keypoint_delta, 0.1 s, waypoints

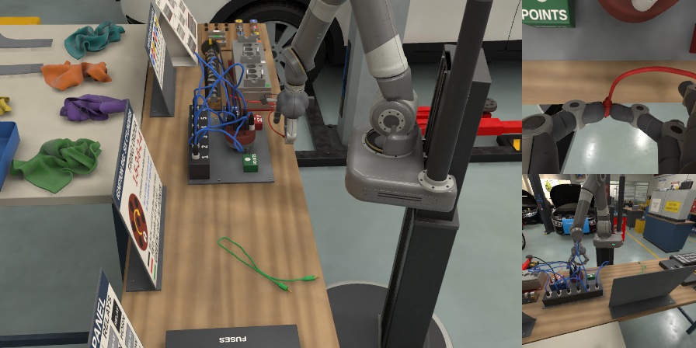R 122 1108 1694, -5 100 3, -4 -4 100, 5, tips 0 -17 159, 30 100 174, 0 11 161, -30 101 173. Base. Camera 1171, 2 60 80, 100 -3 0

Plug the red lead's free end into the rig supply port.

R524497559445490499447492490t500515491i500500500m500476485r500498501 B500500500
